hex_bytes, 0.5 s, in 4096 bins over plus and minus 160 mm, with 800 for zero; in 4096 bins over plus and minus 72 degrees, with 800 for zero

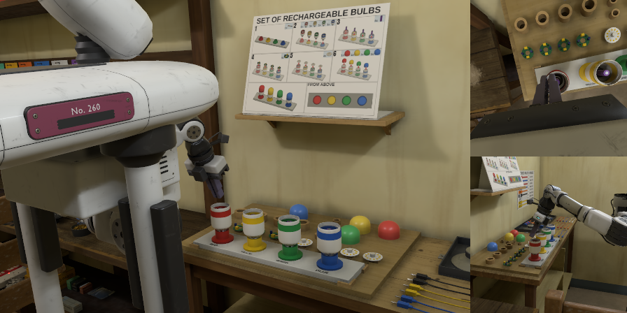R -76 410 1282, 24 91 33, 81 0 -59, 4. Base. Camera 1378, -2 23 97, 100 6 0

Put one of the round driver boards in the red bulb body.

A3E57CBFF7FD61C822FFF800800800
